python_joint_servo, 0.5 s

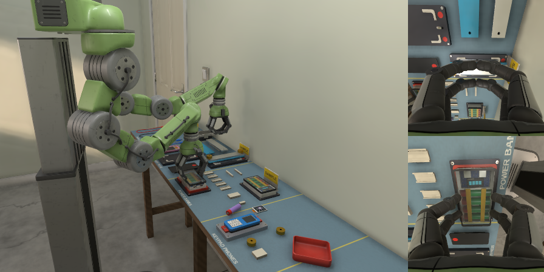R joints -41 -27 62 75 125 141 -25, 346 30 54, 0 0 -100, -98 -18 0, 53, tips 18 -34 146, 18 35 147, -18 35 147, -18 -37 147. L joints 10 1 64 49 119 149 -62, 540 280 130, 0 0 -100, 99 16 0, 0, tips 18 7 130, 18 -6 130, -18 -6 130, -18 7 130. Torso joints 737. Base. Camera 115 -1043 580, 24 92 -32, 97 -26 0
right.servo_j([-0.711, -0.479, 1.091, 1.303, 2.181, 2.466, -0.428])
right.gripper.move(0.053)
right.move_thumb(0.018, -0.034, 0.146)
right.move_index(0.018, 0.035, 0.147)
right.move_middle(-0.018, 0.035, 0.147)
right.move_ring(-0.018, -0.037, 0.147)
left.servo_j([0.179, 0.018, 1.110, 0.848, 2.079, 2.603, -1.081])
left.gripper.move(0.000)
left.move_thumb(0.018, 0.007, 0.130)
left.move_index(0.018, -0.006, 0.130)
left.move_middle(-0.018, -0.006, 0.130)
left.move_ring(-0.018, 0.007, 0.130)
torso.move(0.737)
base.move(0.000, 0.000, 0.000)

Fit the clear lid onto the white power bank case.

right.servo_j([-0.708, -0.478, 1.079, 1.308, 2.189, 2.456, -0.422])
right.gripper.move(0.039)
right.move_thumb(0.018, -0.025, 0.144)
right.move_index(0.018, 0.019, 0.143)
right.move_middle(-0.018, 0.019, 0.143)
right.move_ring(-0.018, -0.019, 0.143)
left.move_thumb(0.018, 0.006, 0.129)
left.move_index(0.018, -0.004, 0.129)
left.move_middle(-0.018, -0.004, 0.129)
left.move_ring(-0.018, 0.005, 0.129)
